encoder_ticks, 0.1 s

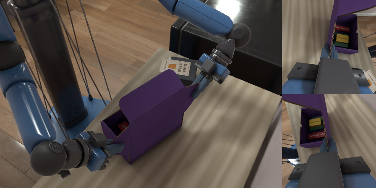R joints 14 22 67 49 -96 -97, 567 -166 163, 8 76 -65, 100 -10 0, 7. L joints 10 34 46 48 -95 -107, 598 136 163, -8 -76 -64, -100 10 0, 7. Torso joints 832. Base. Camera 896 -380 857, -46 44 -77, 71 71 -2
2210,2294,2811,2609,960,948,7,2157,2439,2570,2593,965,827,7,832,0,0,2048

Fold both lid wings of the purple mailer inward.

2214,2279,2830,2617,970,965,6,2159,2422,2601,2597,968,847,5,832,0,0,2048
